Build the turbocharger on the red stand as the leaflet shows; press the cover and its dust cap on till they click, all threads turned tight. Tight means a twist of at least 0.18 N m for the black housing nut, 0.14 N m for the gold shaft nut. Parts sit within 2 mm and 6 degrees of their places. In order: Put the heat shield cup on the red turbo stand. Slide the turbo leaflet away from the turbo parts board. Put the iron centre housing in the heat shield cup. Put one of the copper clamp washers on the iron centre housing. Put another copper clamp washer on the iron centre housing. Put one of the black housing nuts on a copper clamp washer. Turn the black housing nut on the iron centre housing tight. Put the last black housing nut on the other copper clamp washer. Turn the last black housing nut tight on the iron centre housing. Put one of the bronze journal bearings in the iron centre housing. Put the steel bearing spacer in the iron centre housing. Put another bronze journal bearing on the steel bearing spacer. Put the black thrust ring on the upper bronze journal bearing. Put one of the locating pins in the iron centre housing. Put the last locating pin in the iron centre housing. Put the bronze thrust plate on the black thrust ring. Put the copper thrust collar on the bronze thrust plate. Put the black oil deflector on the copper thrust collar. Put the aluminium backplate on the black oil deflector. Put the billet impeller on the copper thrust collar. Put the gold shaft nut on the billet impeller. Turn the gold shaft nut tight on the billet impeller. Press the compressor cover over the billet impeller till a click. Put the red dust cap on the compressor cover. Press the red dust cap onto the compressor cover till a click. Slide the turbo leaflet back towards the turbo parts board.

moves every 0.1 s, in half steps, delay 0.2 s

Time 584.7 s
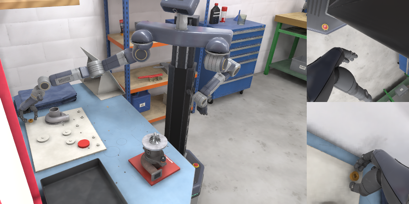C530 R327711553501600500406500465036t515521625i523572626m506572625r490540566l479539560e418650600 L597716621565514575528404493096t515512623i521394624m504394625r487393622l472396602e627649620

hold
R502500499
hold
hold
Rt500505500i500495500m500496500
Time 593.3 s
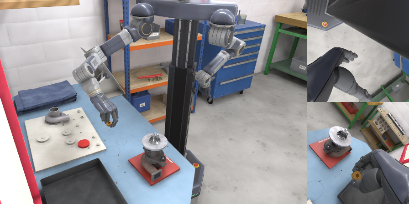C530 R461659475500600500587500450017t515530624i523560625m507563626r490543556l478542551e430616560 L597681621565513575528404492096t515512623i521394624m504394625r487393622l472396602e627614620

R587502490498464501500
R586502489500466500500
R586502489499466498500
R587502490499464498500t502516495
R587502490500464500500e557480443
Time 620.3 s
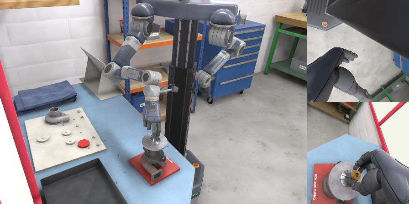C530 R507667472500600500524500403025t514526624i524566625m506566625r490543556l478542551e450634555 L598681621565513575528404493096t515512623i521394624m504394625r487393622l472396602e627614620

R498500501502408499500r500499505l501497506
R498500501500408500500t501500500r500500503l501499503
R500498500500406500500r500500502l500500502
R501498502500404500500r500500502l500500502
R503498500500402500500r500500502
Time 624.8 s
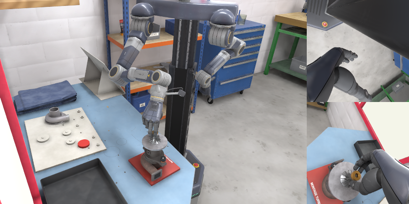C530 R507667472499600500489500401027t514525625i523567625m506566625r490541559l478541553e456636553 L598681621565514575529404492096t515512623i521394624m504394625r487393622l472396602e627614620

R498500501500402500500r500500504l501499504
R500498500499404498500l501499503e466464490
R500498500500408497500r500500502
R500498500502408499500r500500502l500500501
R500498500502404499500l500500501
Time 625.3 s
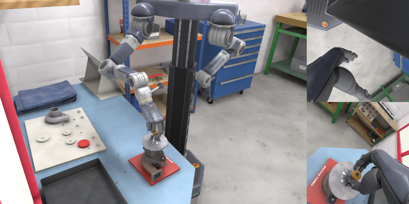C530 R507668472499600500572501431027t515526625i523567625m506568625r490541564l479539559e446629553 L598681621565513575528404492096t515512623i521394624m504394625r487393622l472396602e627614620

R501498502500400500500
R503498500499398498500
R503498500499404498500
R502498503500416500500
R501498502500436500500
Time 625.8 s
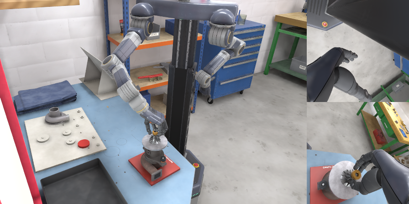C530 R507667472500600500599500517027t515526625i523567625m506568625r490541566l479539560e458616536 L598681621565513575529404492096t515512623i521394624m504394625r487393622l472396602e627614620

R501498502500468500500
hold
hold
hold
hold
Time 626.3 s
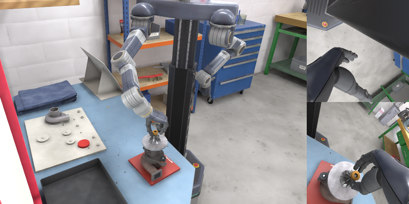C530 R507667472500600500590500544027t515525625i523567625m506568625r490541566l479539560e467610529 L598681621565514575529404492096t515512623i521394624m504394625r487393622l472396602e627614620

R500498503500504500500t500504499i500498500m500498500
R500498503500510500500t500505499i500496500m500496500
R498500501498534501500t500504500m500496500e455520523
R498500501498560501500t501509498i500498499m500498499r500500499l500500499
R498500504499582498500t502520494i499493497m500494497r500500497l500500497
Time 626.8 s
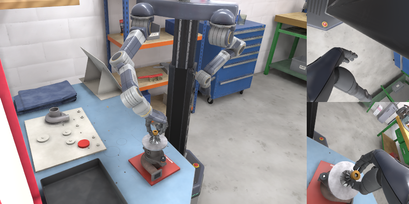C530 R507667471499600500594501533022t515528624i523565625m506564625r490541566l479539560e462612532 L598681621565514575529404492096t515512623i521394624m504394625r487393622l472396602e627614620

R498498504499594498500t503524491i499490496m500492496l501500497
R501498504499598498500t503517494i499491497m500494497r500500497e447548569
R502498503500596500500t505520493i498488497m500492497r500500497l501501498
R502496503500594500500t505522492i498487496m500491497l501500498
R504496502499592498500m500492497r500500497l500500498
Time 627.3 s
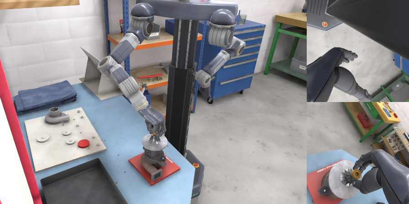C530 R506668472499600500586501450016t513532623i524565625m506563623r490541562l479540556e446625549 L597680621565513575528404492096t515512623i521394624m504394625r487393622l472396602e627614620

R504498502499592498500i498486496m499491497l500500498
R504498502500592500500t506521493i498488497m499492497r500501497l500500498
R503498500501594502500t506518494i498489497m499493497l500501498e537520490
R503498500501598502500t506516495i498492498m500495498r500501498l500501498
R503498500500600503500t506513496i498493498m500497499r499501498
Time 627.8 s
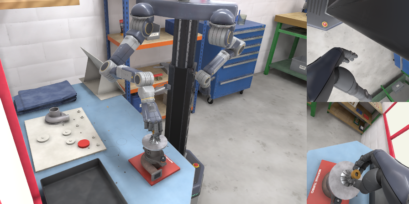C530 R506668472501600501516500401016t513532624i524564625m506561624r490541558l479540553e450633554 L597681621565514575528404493096t515512623i521394624m504394625r487393622l472396602e627614620

R502498499500602503500t506511497i498495498m500499499l500501499e569496452
R502498499500596503500t505509498i499495499m500499500r499501499l500501499
R500498497500582503500r500501499
R500498497501558502500t505512497i499494498
R502498499501528502500
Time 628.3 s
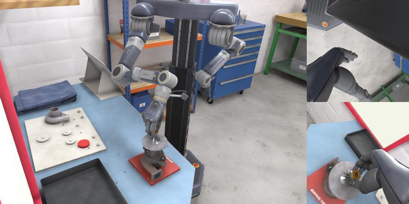C530 R506668472501600499433500425018t514530624i523564625m505562624r490542556l478542551e467634544 L598681621565514575529404493096t515512623i521394624m504394625r487393622l472396602e627614620

Rt506511497i499495498
Rt506510498m501500500
Rm501499500
R499498498501498502500t503506499i500497500m500499500
R499498498501494502500t499500500i500499500m499500500
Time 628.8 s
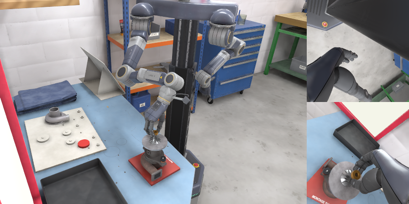C530 R507668472500600499425500434018t514530624i523564625m506562624r490543556l478542551e471633543 L598681621565514575529404493096t515512623i521394624m504394625r487393622l472396602e627614620

R500498500501478502500t500499500i500502500m499501500
R500500500501452502500t500498500i500503500m500503500e459504518
R498500501503428500500i500503500m500503500
R498500504502412499500i500501500
R498500504500402500500t500500499e432502545
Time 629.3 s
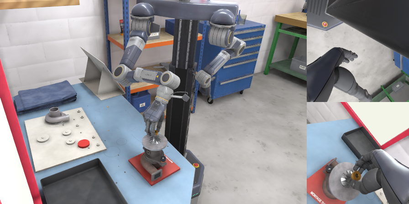C530 R507668472500600500452500412024t514526625i523566625m505564625r490543556l478542551e462634547 L598681621565514575529404492096t515512623i521394624m504394625r487393622l472396602e627614620

R500500503500398500500i500499500
R500498503500402500500i500499500m500501500r500499502l500499502
R500500503500406500500i500501500m501502500r500499504l500499503
R498500501502408499500t501499500r500497505l501497504
R500500500502408499500r500499506l501499505
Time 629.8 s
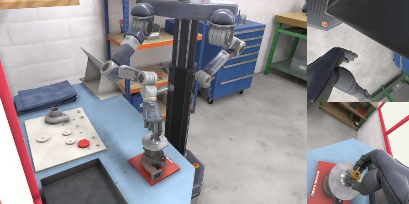C530 R507668472499600500541500409025t514526624i523566625m506566625r490542558l478541553e447631555 L598681621565513575528404492096t515512623i521394624m504394625r487393622l472396602e627614620

R500498500502406499500
R501498502502406499500r500500504l500500503
R501498502500404500500
R501498502499402498500r500500502l500500502
R503498500499402498500
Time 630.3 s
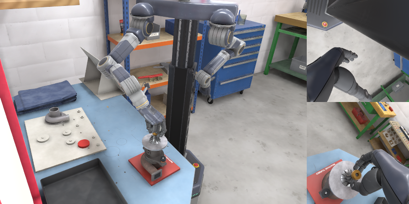C530 R506668472499600501597501474027t515526624i523567625m506567625r490540565l478539558e449622544 L598681621565513575528404492096t515512623i521394624m504394625r487393622l472396602e627614620

R503498500500412500500r500500501
R501498502500428500500
R500498503500458500500
R500498503
hold
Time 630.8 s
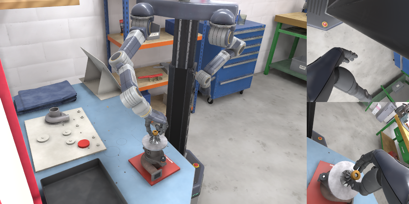C530 R507668472500600500590500544027t515525624i523567625m506567625r490540566l478540559e467610529 L598681621565514575529404492096t515512623i521394624m504394625r487393622l472396602e627614620

hold
hold
hold
R500498503500504500500t500504500i500496500m500496500
R500498503500510500500e482502509
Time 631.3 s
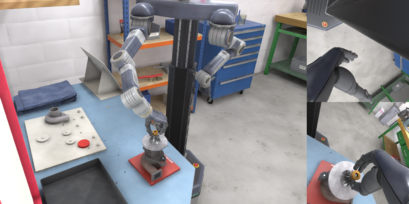C530 R507668472500600500590500544027t515525624i523567625m506567625r490540566l478540559e467610529 L598681621565513575529404492096t515512623i521394624m504394625r487393622l472396602e627614620

R498500501498534501500e455518523
R497500502498560501500t501503499i500500499m500501500
R498500504500582500500t502515496i499494498m500495498r500500498l501500498
R498498504499594498500t503526491i498488496m499489495r500500497e428550571
R500498503499598498500t504531487i498484494m499485493l501500497
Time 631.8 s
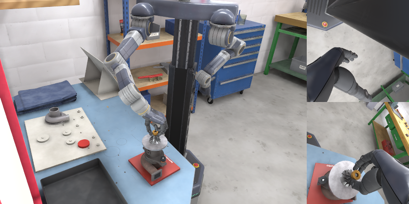C530 R507668472499600500600501503020t515530623i524564625m506564625r490540566l479540559e454617538 L598681621565514575529404493096t515512623i521394624m504394625r487393622l472396602e627614620

R502498503499596498500t503528488r500500497e465546560
R503498500499594498500t503526489i497483494m500486494r500500497l500500498e489550553
R503496500500592500500t503523491i497485496m500488495r500500497l500500498
R501496502500592500500t503521492i497487496m500489496r500500497l500500498
R500498500500592500500t503519494i498489497m500491497r500500497l500501498
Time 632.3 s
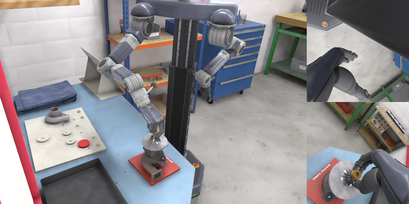C530 R506668472499600500564501423016t515532623i524563625m506562624r490540561l479540555e446629554 L598681621565514575529404493096t515512623i521394624m504394625r487393622l472396602e627614620

R500498500500594500500t502514496i499492498m500494498l500501498
R500498500498598501500t501511497i499494498m500495498r500501498l500501498
R500500500500602503500t501508498i499495499m500497499l500501498
R499500498501602502500t501506498i499496499m500498499r500501499e567496453
R497498500501594502500r499501499
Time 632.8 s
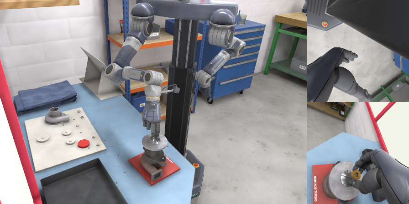C530 R507668472500600500478500402018t514530624i524563625m506562625r490541558l478541552e458636552 L598681621565514575529404493096t515512623i521394624m504394625r487393622l472396602e627614620

R498498501500584503500t502507498
R498498501500560503500t503510498i499496499m500497499r500501499
R498498501501526502500t503513497i499494498m500496498r500502499
Rt503514496m500495498
Rt503515496i499493498m500494498
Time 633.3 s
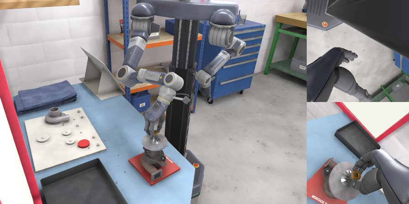C530 R507668472500600500425500434018t514529624i524563625m506562625r490542556l478541551e471634543 L598681621565514575529404492096t515512623i521394624m504394625r487393622l472396602e627614620

Rt503514496
Rt502507498i499497499m500497499
R498498501500496500500t500499500i500501500m500501500
R498498501500478500500t500499500i500502500m500502500e478500507
R498498501500452500500t500498500i500503500m500503500
R500500503500428500500m500503500
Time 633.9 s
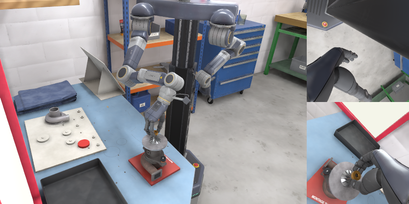C530 R507668472500600500430500429021t514527624i524563625m506563625r490543556l478542551e469634544 L598681621565514575529404492096t515512623i521394624m504394625r487393622l472396602e627614620

R498500504502410499500t500499500i500502500e433510544
R498500504502402499500
R500500503500400500500
R501500504500400500500i500501500m500501500r500499502l500499502e445482523
R501498504500400500500r500500504l500499503
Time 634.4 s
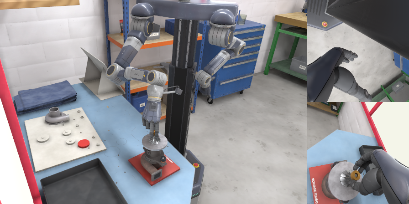C530 R506668472499600500505501400025t514526624i524566625m506566625r490543556l478542551e453635554 L598681621565513575528404492096t515512623i521394624m504394625r487393622l472396602e627614620

R501498502500404497500t501500500i500501500m500502500r500499504
R500500500500406497500i500501500r500498506l501498504
R500498500500406497500r500498505
R501498502502406499500r500500503l501499503
R501498502500404500500r500500502
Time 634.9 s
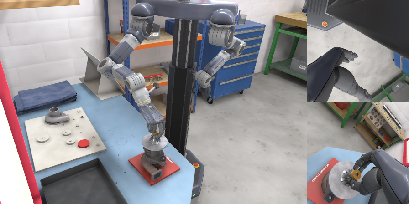C530 R506668472499600501582501443027t515526624i524567625m506568625r490540563l479539556e446626550 L598681621565513575528404492096t515512623i521394624m504394625r487393622l472396602e627614620

R503498500499402498500r500500502l500500502
R503498500499404498500
R501498502500414500500
R501498502500430500500l500500501
R501498502500462500500
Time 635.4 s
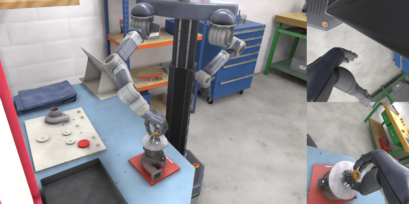C530 R507668472499600500596500529027t515526624i524567625m506568625r490541566l478539559e461613533 L598681621565513575529404492096t515512623i521394624m504394625r487393622l472396602e627614620

R500498503500488500500
hold
hold
hold
R498500501498502501500
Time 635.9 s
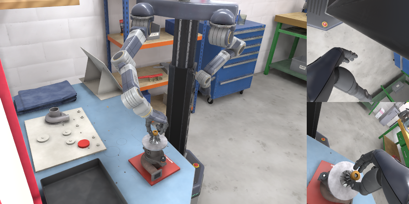C530 R507668472500600501589500545027t515526624i524567625m506568625r490541566l478539560e468610529 L598681621565514575529404492096t515512623i521394624m504394625r487393622l472396602e627614620

R500500503498504501500t500505500i500496500m501496500
R500500503500510500500
R500500503500534500500e457520522
R498500504500560500500t500504499i499500500m499500500
R498500504500582500500t502512496i499496498m499497498r500500498l501501498
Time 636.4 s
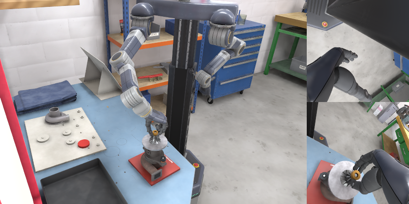C530 R507668471499600500594501533021t515528625i524564625m507564625r490541566l478539560e462612532 L598681621565514575529404492096t515512623i521394624m504394625r487393622l472396602e627614620

R500498503499594498500t503521493i498491497m499492497r500500497
R500498503499598498500t502514496i499493498m500494498l501501497e444544569
R501496502500596500500t502518494i498490497m500492497r500500497
R501496502500592500500t503521492i498487496m500490496r500500497l500500498
R501496502499590498500t503523491m500490495l500500498
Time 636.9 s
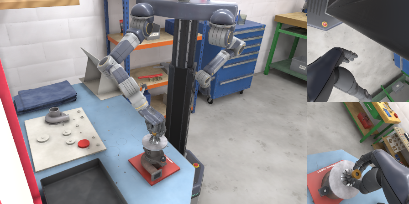C530 R506668472499600501587501450017t515532623i524565625m506564624r490541563l479540557e446625549 L598681621565513575528404492096t515512623i521394624m504394625r487393622l472396602e627614620

R501496502499590498500i498486496m500489496r500500497l500500498
R503496500500590500500t503522492i498487496m500490496l500501498
R502498499500594503500t503519494i498488497m500491497r500501497l500501498
R500498500500598503500t503517494i498491497m500492497l500501498
R500498500498600501500t503514496i498493498m500495498r500501498l500501498e558508465
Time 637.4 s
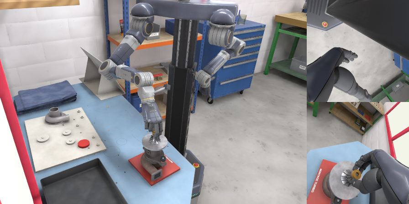C530 R506668472500600501518501402016t514531624i524563625m506562624r490541559l478541553e449633554 L597681621565514575528404493096t515512623i521394624m504394625r487393622l472396602e627614620

R499498498500602500500t502511497i499494498m500496498l500501498
R499498498501596502500t502509498i499496499m500497499r499501499
R497498500501584502500m500498499r499501499
R498498501500562503500t503509498e550484466
R498498501500532503500i499497499r500501499
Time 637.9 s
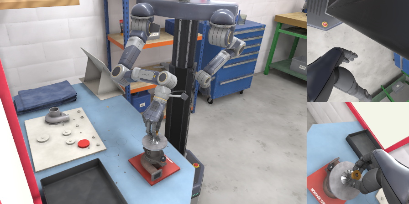C530 R507668472501600500435500424018t513530624i524563625m506563624r490542556l478542551e467634545 L598681621565514575529404493096t515512623i521394624m504394625r487393622l472396602e627614620

Rt504508498
hold
Rt504509498i499496499
R497498500503498500500t502505499i500498500m500499500
R497498500503496500500t500501500i500499500m500500501
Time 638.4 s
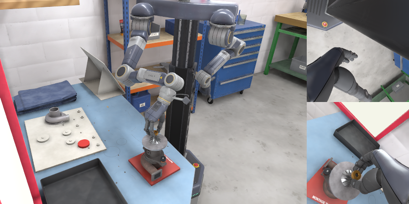C530 R507668472500600499425499434018t514530624i524563625m506563624r490543556l478542551e470632542 L598681621565514575529404493096t515512623i521394624m504394625r487393622l472396602e627614620

R498498501501480502500t499499500i500501500m500502500
R498500501501452502500t500498500i500503500m500503500
R497500502503424500500t500498500i500504500
R498500504503404500500e426506544
R498500504500394500500i500501500
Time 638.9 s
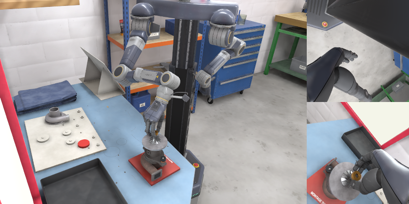C530 R507668472500600500452500412025t514526625i524566625m506566625r490543556l478542551e462634547 L598681621565514575529404492096t515512623i521394624m504394625r487393622l472396602e627614620

R498500504500394500500r500499501l500500501e432488535
R501500504502396499500t501500500m500501500r500498504l500498504
R500500503502402499500i500501500l500499503
R501500502502406499500m500501500r500499507l501498505
R500500500502408499500l500500503
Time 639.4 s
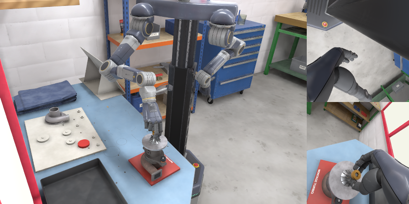C530 R506668472499600500546501411026t514526625i524567625m506567625r490541559l478540554e446630554 L598681621565514575529404493096t515512623i521394624m504394625r487393622l472396602e627614620

R500498500500408497500m500501500l500500503
R500498500500406497500r500500502l500500502
R501498502500400500500r500500502
R503496500499402498500l501500501
R504496502499412498500l501500501e562446432
